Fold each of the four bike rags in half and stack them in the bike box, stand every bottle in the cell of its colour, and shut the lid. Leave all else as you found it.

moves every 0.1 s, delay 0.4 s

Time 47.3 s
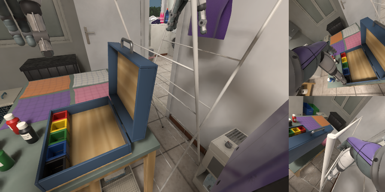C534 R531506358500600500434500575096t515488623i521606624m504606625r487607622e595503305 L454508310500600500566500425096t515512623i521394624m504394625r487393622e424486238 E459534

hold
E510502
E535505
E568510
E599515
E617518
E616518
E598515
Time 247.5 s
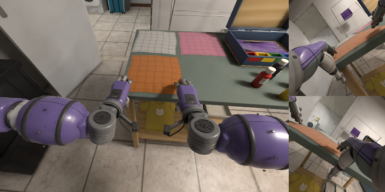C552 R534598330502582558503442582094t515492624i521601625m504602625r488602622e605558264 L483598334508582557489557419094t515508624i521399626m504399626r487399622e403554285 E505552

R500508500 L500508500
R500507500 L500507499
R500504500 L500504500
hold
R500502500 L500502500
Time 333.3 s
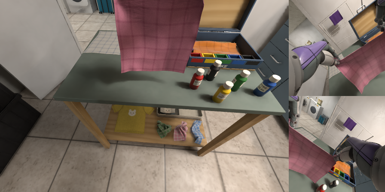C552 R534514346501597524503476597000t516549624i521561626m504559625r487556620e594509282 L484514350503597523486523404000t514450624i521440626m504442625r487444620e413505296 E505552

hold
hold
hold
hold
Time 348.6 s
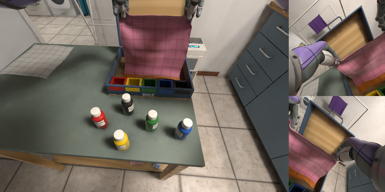C552 R534532354501598521503479598000t516549624i521561626m504559625r487556620e593519285 L484533360503598521487521403000t514450624i521440626m504442625r487444620e413516298 E505552

R499495493 L499496491
R500497496 L500498495
hold
hold
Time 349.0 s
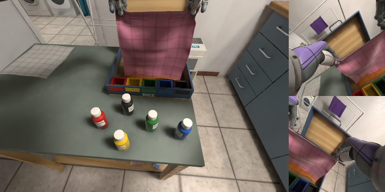C552 R533527348501598521503479598000t516549624i521561626m504559625r487556620e595516283 L483529352503598521487521403000t514450624i521440626m504442625r487444620e411513296 E505552

hold
hold
hold
hold
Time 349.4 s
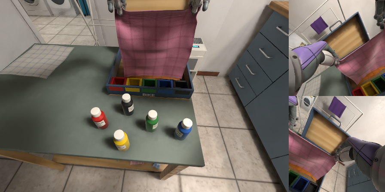C552 R533526346501598521503479598000t516549624i521561626m504559625r487556620e595515283 L483528350503598521487521403000t514450624i521440626m504442625r487444621e410512296 E505552

hold
hold
hold
hold
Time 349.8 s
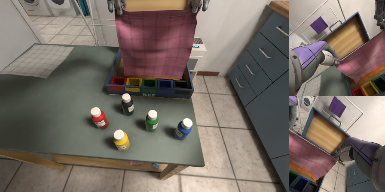C552 R533526346501598521503479598000t516549624i521561626m504559625r487556620e595515283 L483528350503598521487521403000t514450624i521440626m504442625r487444620e410512296 E505552

hold
hold
hold
hold
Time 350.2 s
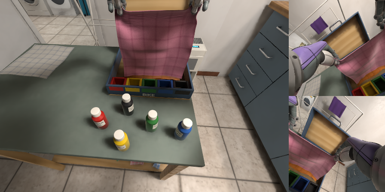C552 R533526346501598521503479598000t516549624i521561626m504559625r487556620e595515283 L483528350503598521487521403000t514450624i521440626m504442625r487444620e410512296 E505552

hold
hold
hold
R500504499 L500504499
R500508499 L500508499
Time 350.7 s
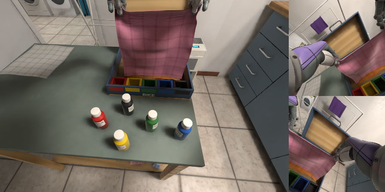C552 R533526346501598521503479598000t516549624i521561626m504559625r487556620e595515283 L483528350503598521487521403000t514450624i521440626m504442625r487444621e410512296 E505552

R500511502 L500511501
R500512506 L500513505
R500514511 L500514510
R501514514 L501514514
R501514515 L501514515
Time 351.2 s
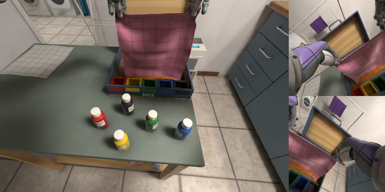C552 R533528346501598521503479598000t516549624i521561626m504559625r487556620e595516283 L483531350503598521487521403000t514450624i521440626m504442625r487444620e410513296 E505552

R502514515 L501513515
R501513515 L501512515
R501513515 L502513515e504504503
R502513515e498503502 L501513515e504502502
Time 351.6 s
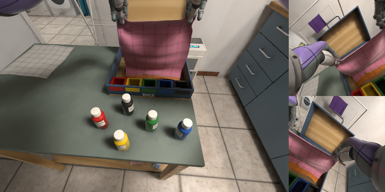C552 R533534351501598521503479598000t516549624i521561626m504559625r487556620e595519284 L483537355503598520487521403000t514450624i521440626m504442625r487444620e410517296 E505552

R501513515 L501512515
R501512515 L501512515
R501513515 L501513515
R502513515 L501513515
